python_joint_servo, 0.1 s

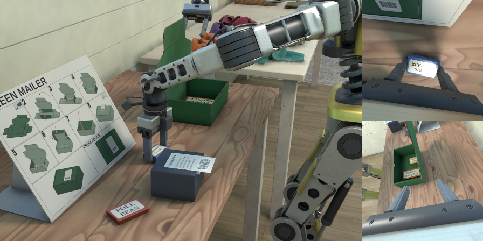R joints 83 34 -81 43 127 -87 -87, 582 -205 228, -6 70 -71, 100 7 -1, 69. L joints 76 57 -105 78 88 -63 15, 467 381 19, 0 0 -100, -12 -99 0, 71. Torso joints 435. Base. Camera -26 1405 612, 35 -85 -40, -93 -38 0
right.servo_j([1.450, 0.597, -1.406, 0.749, 2.213, -1.522, -1.512])
right.gripper.move(0.069)
left.servo_j([1.330, 0.988, -1.831, 1.354, 1.537, -1.095, 0.269])
left.gripper.move(0.071)
torso.move(0.435)
base.move(0.000, 0.000, 0.000)

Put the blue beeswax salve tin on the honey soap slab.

right.servo_j([1.447, 0.596, -1.406, 0.746, 2.213, -1.520, -1.516])
left.servo_j([1.406, 1.021, -1.829, 1.455, 1.530, -1.167, 0.348])
left.gripper.move(0.068)
torso.move(0.437)
